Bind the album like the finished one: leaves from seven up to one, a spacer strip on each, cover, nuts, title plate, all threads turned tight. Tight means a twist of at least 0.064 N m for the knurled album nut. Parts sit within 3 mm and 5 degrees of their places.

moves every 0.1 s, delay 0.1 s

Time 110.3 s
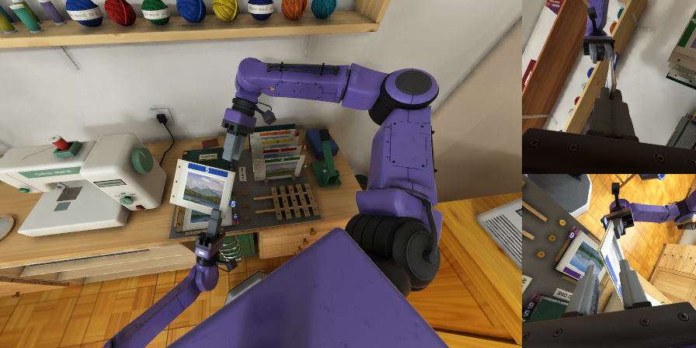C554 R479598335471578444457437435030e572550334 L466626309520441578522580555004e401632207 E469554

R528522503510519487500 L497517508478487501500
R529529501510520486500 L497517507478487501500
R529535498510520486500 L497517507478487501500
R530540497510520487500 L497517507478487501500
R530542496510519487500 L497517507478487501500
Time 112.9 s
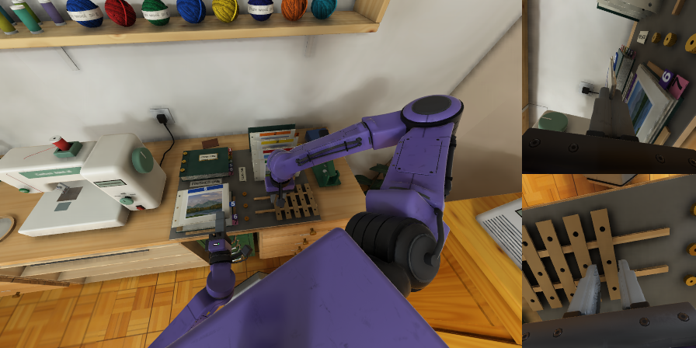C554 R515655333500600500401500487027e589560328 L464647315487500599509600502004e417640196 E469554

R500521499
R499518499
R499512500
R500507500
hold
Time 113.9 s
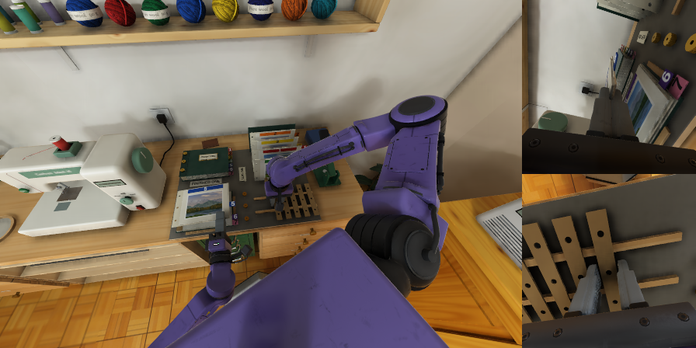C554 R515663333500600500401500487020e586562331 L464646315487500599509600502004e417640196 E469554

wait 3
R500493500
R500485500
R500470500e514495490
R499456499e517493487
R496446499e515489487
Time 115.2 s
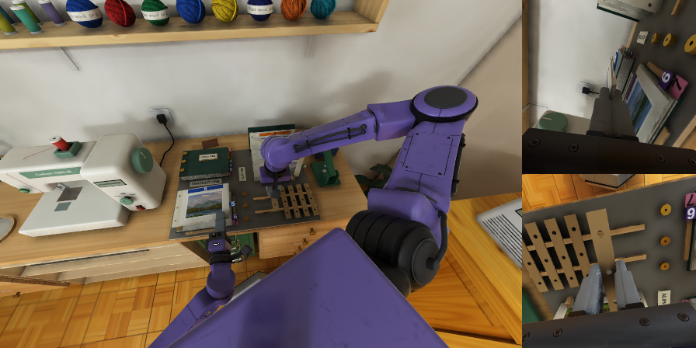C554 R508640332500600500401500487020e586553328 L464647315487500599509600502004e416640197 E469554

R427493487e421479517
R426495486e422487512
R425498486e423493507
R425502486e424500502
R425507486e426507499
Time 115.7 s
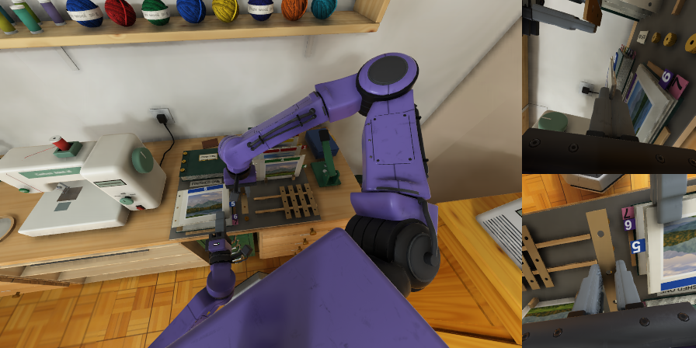C554 R481637328501600500401501487020e555544335 L464647315487500599509600502004e417640196 E469554

R425511487e428513495
R426514487e430518491
R428515488e433521487
R437514489e443521485
R448511491e455519486
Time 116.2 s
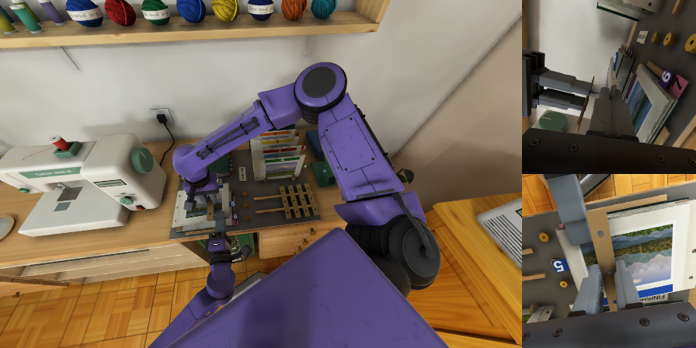C554 R452641323501600500401501487020e526548333 L464647315487500599509600501004e417640196 E469554

R466507494
hold
hold
hold
hold
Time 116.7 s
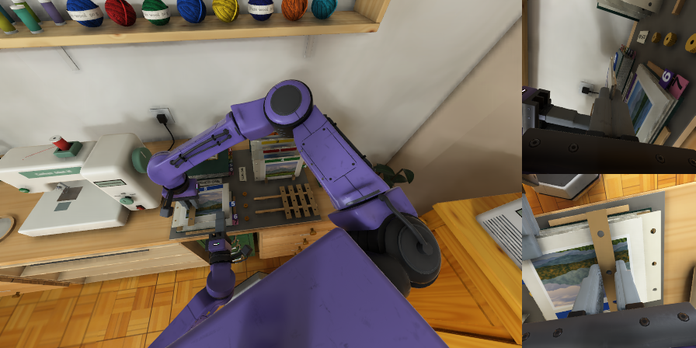C554 R439643320500600500401500487020e514553329 L464647315487500599509600502004e417640196 E469554

hold
L500502500
L500504501
L500508501
L500510500
L500511500
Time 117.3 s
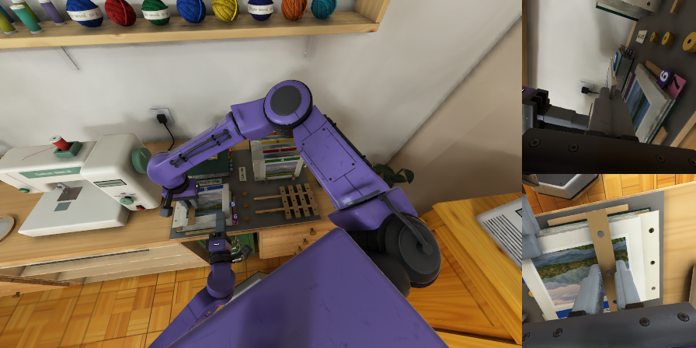C554 R438644320500600500401500487020e514553329 L464648315487500599509600502004e417640197 E469554

R500500500 L500510500
L500507500
hold
hold
hold
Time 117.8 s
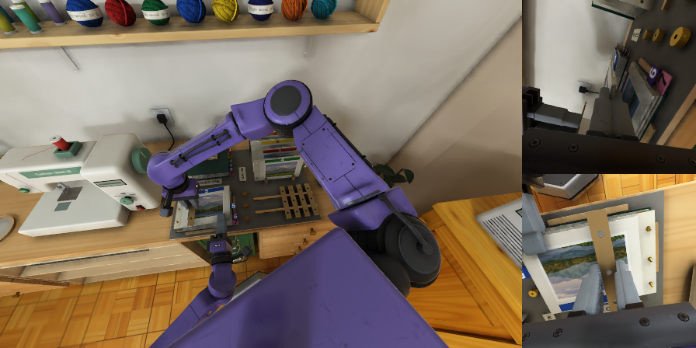C554 R439644321500600500401500487020e514553329 L464651315487500599509600502004e417641197 E469554

hold
L500504500
L500509500
L500513500
L500514500
L500511500
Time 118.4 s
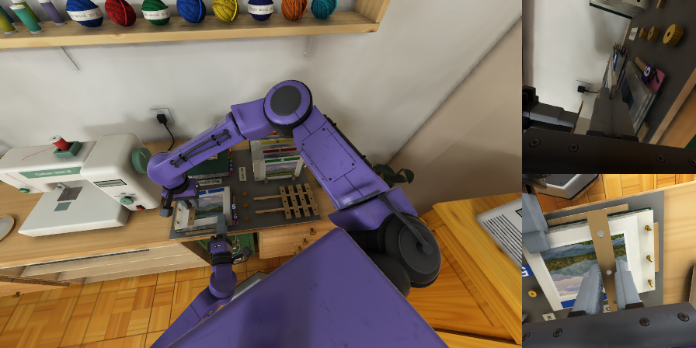C554 R439644321500600500401500487020e514553329 L464654315487500599509600502004e417641197 E469554

L500506500500500500510
hold
hold
hold
L502500500
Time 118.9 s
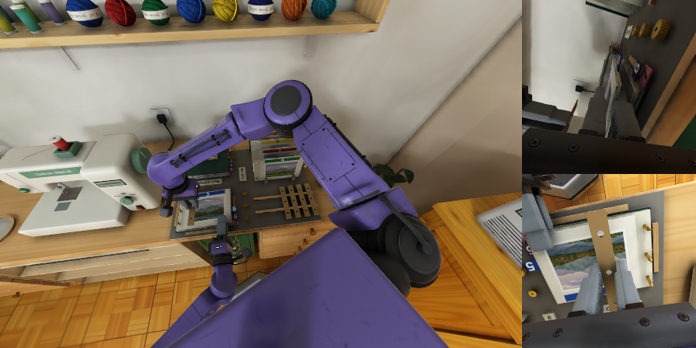C554 R438644321500600500401500487020e514553329 L463656315487500599509600502014e417641197 E469554

L507500499
L514500499
L524500498
L532500496
L536499490
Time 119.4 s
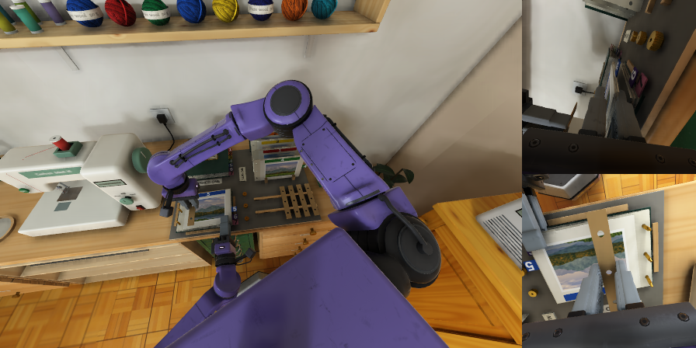C554 R439644321500600500401500487020e514553329 L467656315487500599509600502014e420642198 E469554

L534498483
L528497475
L520496471
L511497477
hold
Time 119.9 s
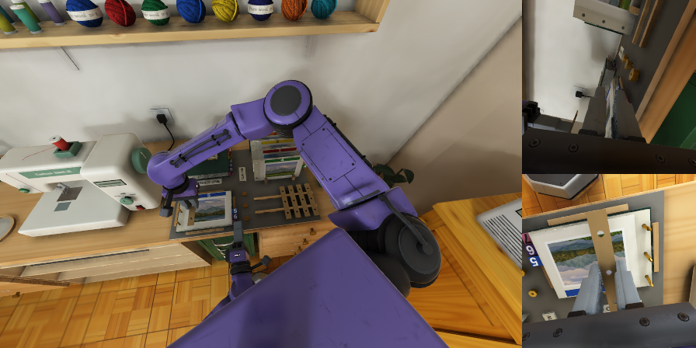C554 R438644321500600500401500487020e514553329 L480656307487500599509600501014e427643195 E469554

L502499495
hold
hold
hold
R493502501
R484504502
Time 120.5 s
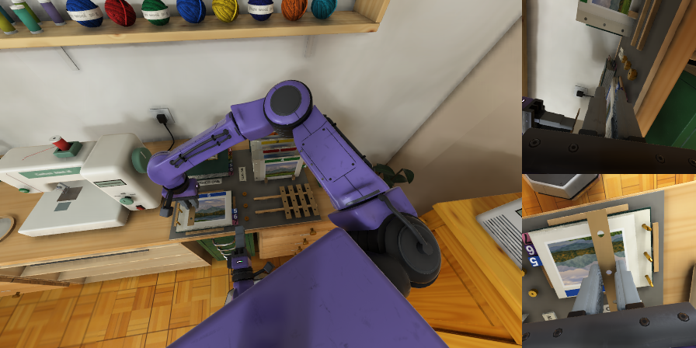C554 R438644321500600500401500487020e514553329 L481655304487500599509600502014e427643194 E469554

R470506504
R460508505
R459511505
R465514504
R477517503e481525489
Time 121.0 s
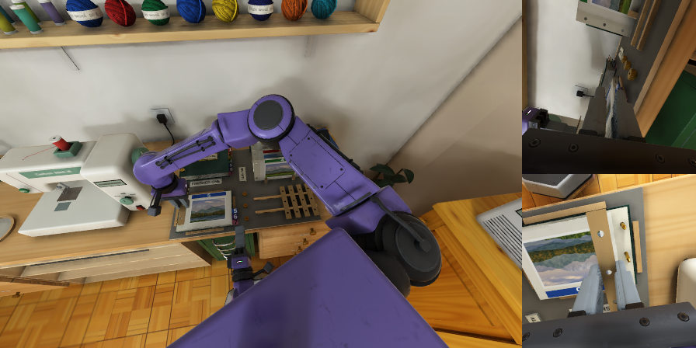C554 R428646322501600500401501487020e505559324 L481655304487500599509600502014e427643194 E469554

R488518502
R495517501
R498516501
R499514500
R500512500
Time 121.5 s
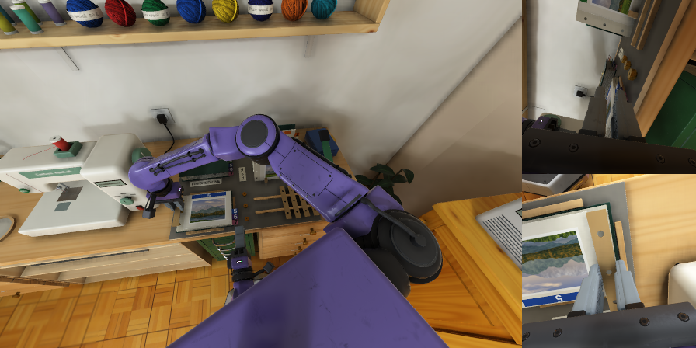C554 R422653323500600500401500487020e500567321 L481655304487500599509600502014e427643194 E469554

R500513500
hold
hold
R500513500
hold
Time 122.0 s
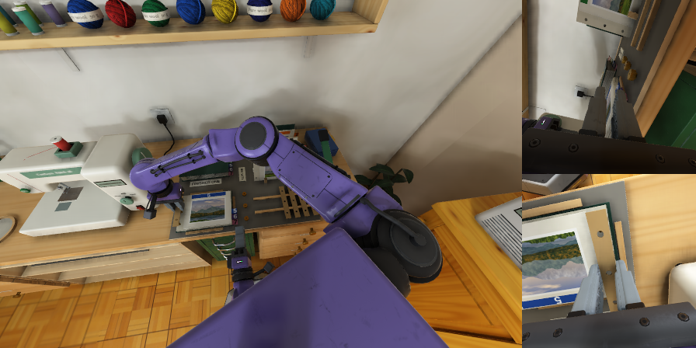C554 R421653324500600501401500487020e499568322 L480655305487499599509600502014e426643195 E469554

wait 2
R500508500
R500504500
R500498500
R500492500
R500489500
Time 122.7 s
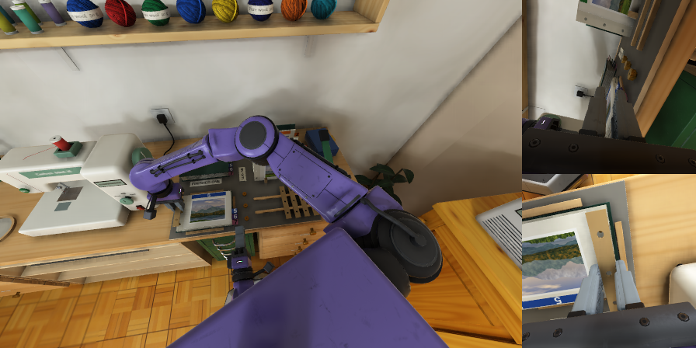C554 R422653323500600501401500487020e499567321 L481655305487500599509600502014e427643194 E469554

R500488500
hold
hold
hold
hold
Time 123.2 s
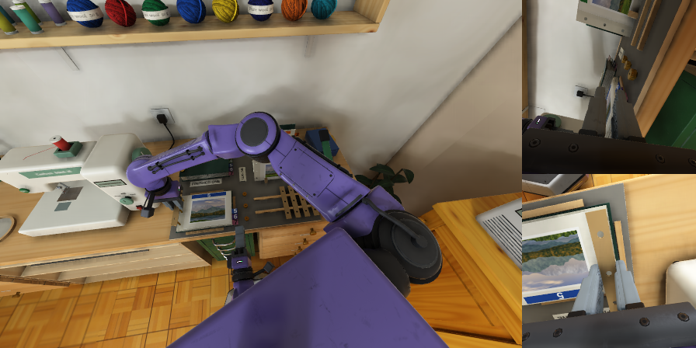C554 R422650323500600500401500487020e500565321 L481655304487500599509600502014e427643194 E469554

R500500499
R501501499
R501504498
R500507498
R500510498
R500512499
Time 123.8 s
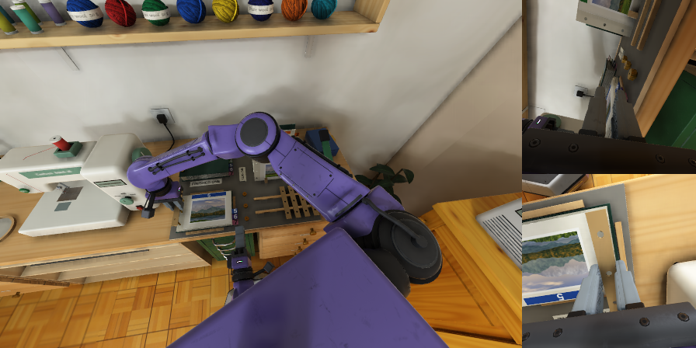C554 R422651323500600500401500487020e500565321 L481655304487500599509600502014e427643194 E469554

R500513499e500511501
R500513500e501511501
R500510500e499508500
R500507501
hold
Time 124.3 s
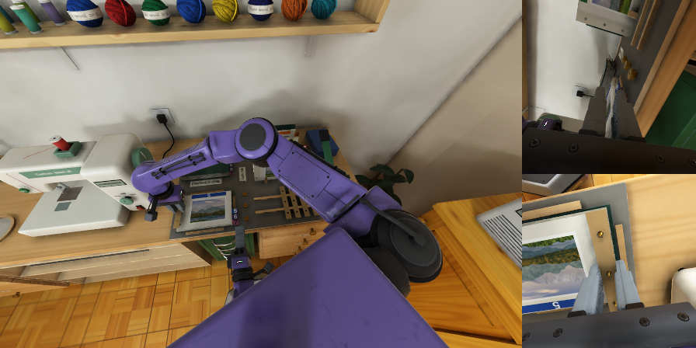C554 R422656322500600500401500487020e499569321 L481655304487500599509600502014e427643194 E469554

hold
hold
hold
R500504500
R500507499
R500509499
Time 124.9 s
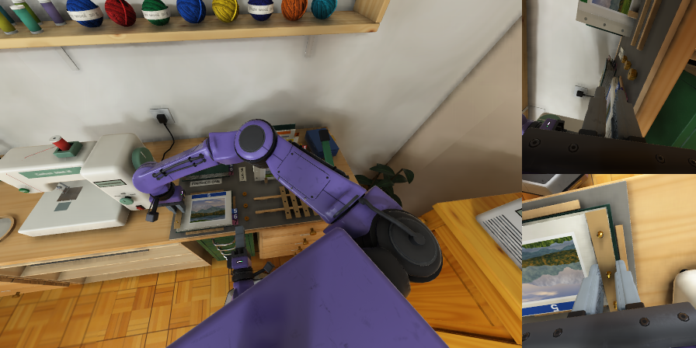C554 R422657322500600500401500487020e499569321 L481655304487500599509600502014e427643194 E469554

R500508500
R501506500
R501503500500501500510
R500502500500501500508
R500501500
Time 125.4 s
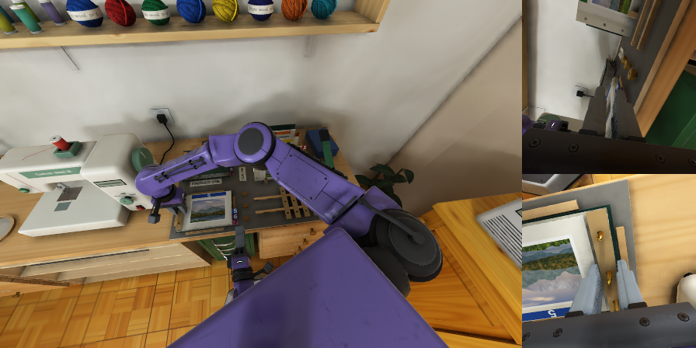C554 R422660322500600500401500487030e498571320 L481655304487500599509600502014e427643194 E469554

hold
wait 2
R500491500
R501482500500499500488
R506469502500497500500e511480508
R514460505500494500500e520474514
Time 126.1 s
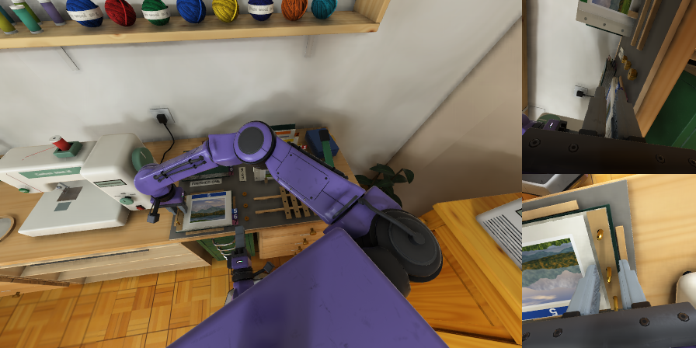C554 R422658322500600500401500487024e499569320 L481655304487500599509600502014e427643194 E469554

R529458512500488500500
R543460517500482500500
R554464522500478500500e556471530
R560465523499475500500e562474528
R563466524499474499500e566480525
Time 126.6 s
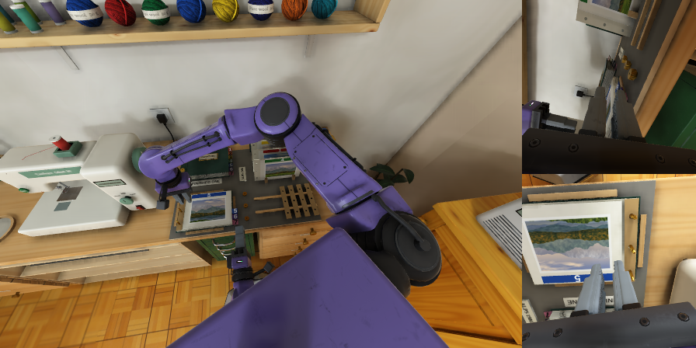C554 R433643327500600501404500471016e512557329 L481655304487500599509600502014e427643194 E469554

R564466524500474499500e568483520
R564467524500474499500e569487515
R564467525500474499500e569490510 L500499499501500500522
R563468525500473499500e569494506 L497493498503502500500
R563471525500473499500e568499502 L494484497507504500500
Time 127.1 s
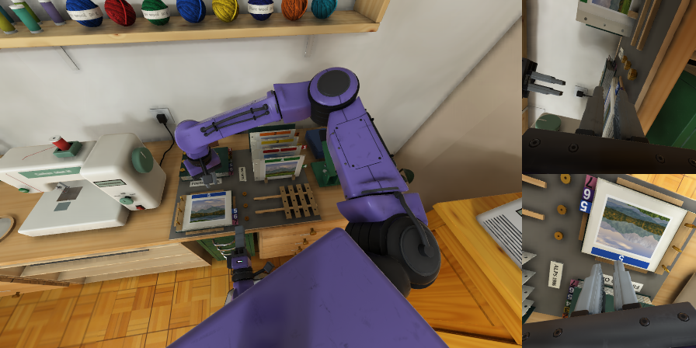C554 R458629337499600501420500440016e539550337 L481655304487499599509600502033e427643194 E469554

R563478524500473499500e566505499 L489471495512507500500
R563487524500474499500 L485461494516509500500
R564494525499474499500 L483458493520511500500
R564498525499474499500 L483461494521512500500
R564500525500474499500e557522486 L484468496522513499500
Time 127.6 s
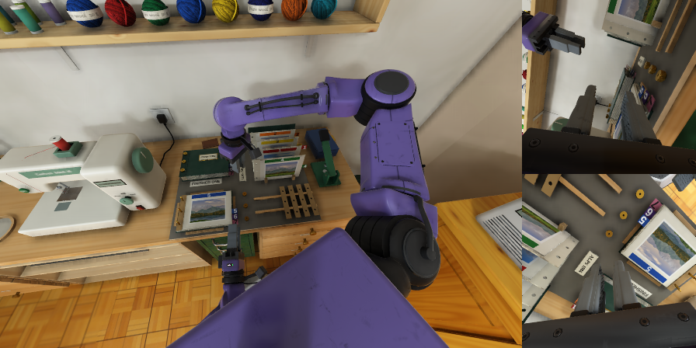C554 R483621346499600501447500415016e565552336 L476644303496484599510598517036e416640194 E469554

R564502525500474499500 L485476498523513499500
R564502525500474499500 L486482499523513499500
R564502525500473499500 L487485500523513500500
R564502525500473499500 L487485499523514500500
R562502524500474499500 L487486498522514500500
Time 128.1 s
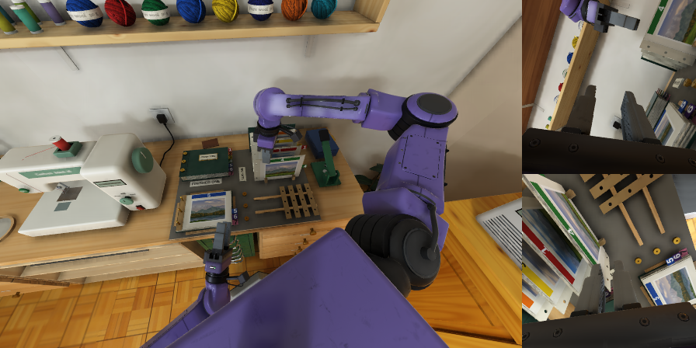C554 R508621356499600500480500402016e587561329 L470634302512455588516589543036e404634199 E469554

R557502522500477499500 L487487498521513500500
R549502519500480499500 L488488498520512499500
R533502513500487499500 L491491499515509499500
R518501507 L494494499510506499500
R507500502500497500500
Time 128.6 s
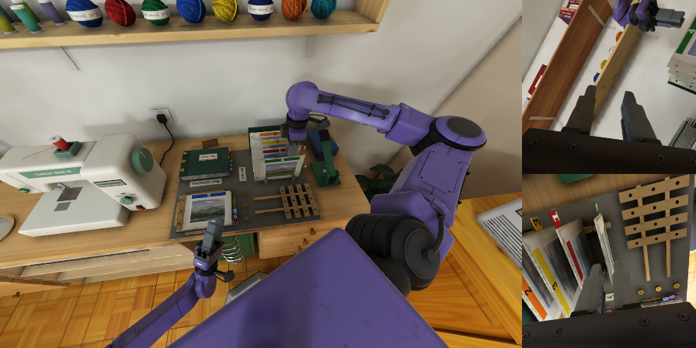C554 R529622364500600500510500401016e600568320 L465629301525432569526573563036e400631207 E469554

L498498499503501500500
hold
R500500500
hold
hold
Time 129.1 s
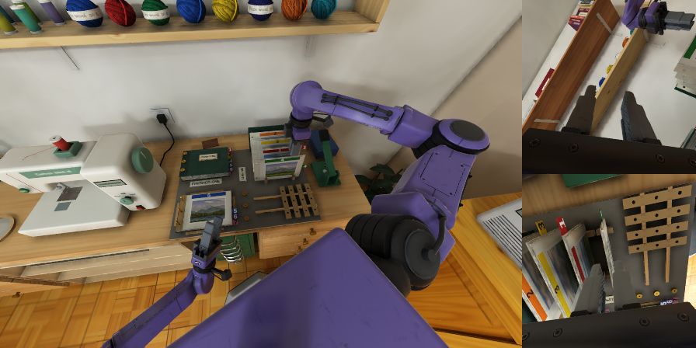C554 R530622365500600500513500401016e601568319 L465629301527429565527570566036e400631208 E469554

R500506500 L500500500
R500512500
R500521500
R500526499
R500524499
R500518499
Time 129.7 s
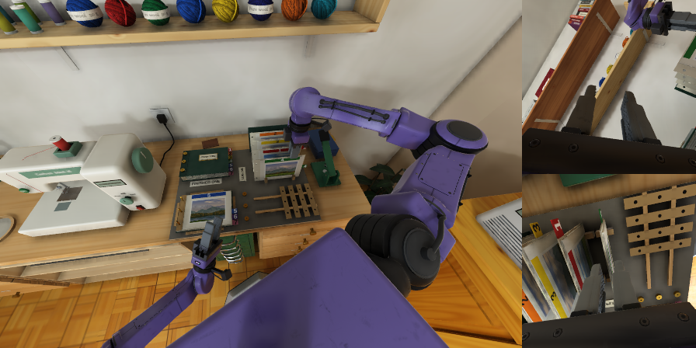C554 R530627365500600500513500401016e601569320 L465629301527429565527570566036e400631208 E469554

R500511500
R500505500
hold
hold
R500500500500500500484
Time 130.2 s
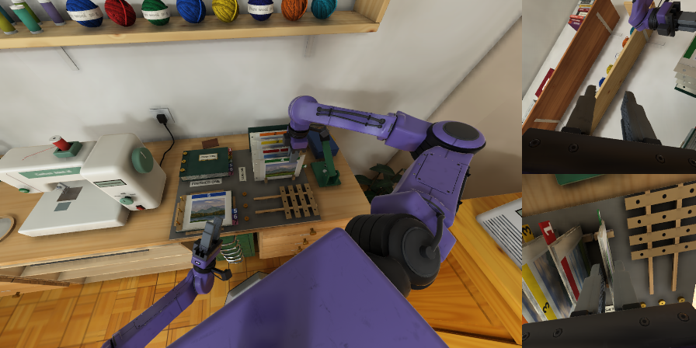C554 R530632365500600500513500401016e601570320 L465629301527429565527570566036e400631208 E469554

hold
hold
hold
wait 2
R500493499
R499485499
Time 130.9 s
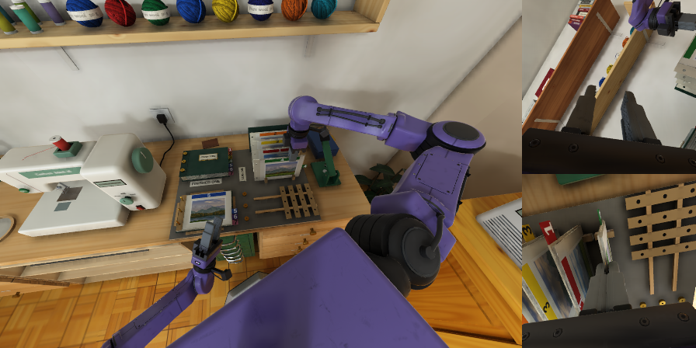C554 R530632365500600500513500401004e601570319 L465629301527429565527570566036e400631208 E469554

R495473498
R489466495498501500500
R476465488494504500500
R464469480489507501500e476484519
R454475473484510502500e470483522
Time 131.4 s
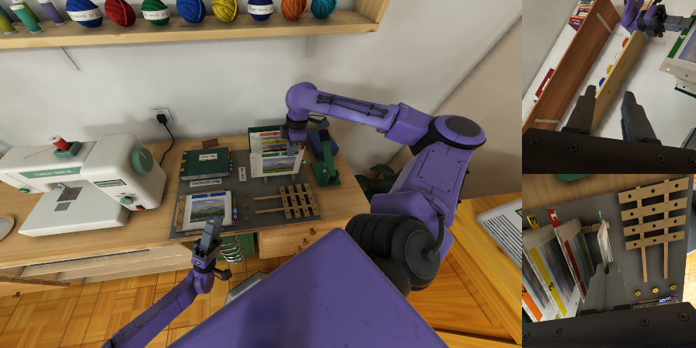C554 R526621363499600497511497401004e599567321 L464629301527429565527570566036e400631208 E469554

R449480468480512503500
R446482465479513503500
R445482464478514503500
R445482463478514503500
R444482464478514504500e467490515
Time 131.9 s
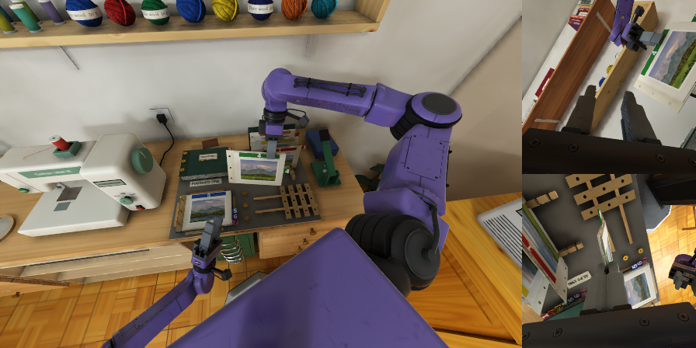C554 R506613350494596471495471405004e587559329 L465628301527429565527570566036e400631208 E469554

R444482464478514504500e468495514
R444482464478514504500
R444482464478514503500
R445482465478514503500
R450483469480513503500 L500499501
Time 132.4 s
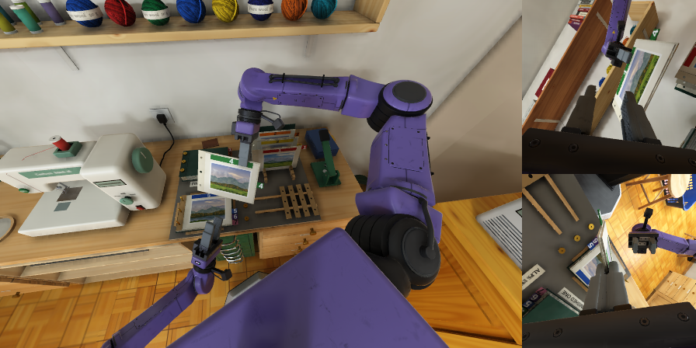C554 R484606336482583446480444420004e573556335 L465629301527429565527570566036e400631208 E469554

R457486474483511503500 L501497502
R472491483489508502500 L504490509
R485495491 L507483515
R494498497497502501500 L508479519
L509479519
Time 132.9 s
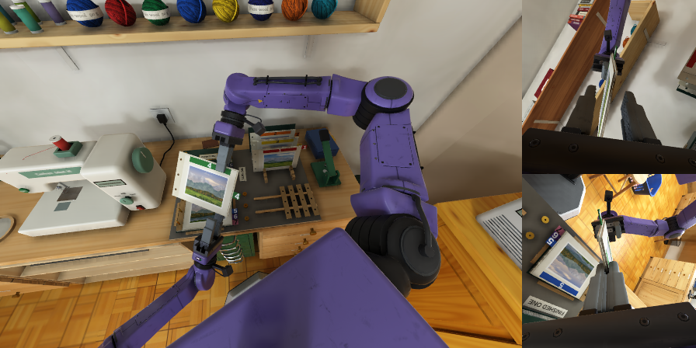C554 R470602328473571435472430434004e565555337 L466625304527429565527570566036e400631210 E469554

L506485514
hold
hold
hold
L500499500
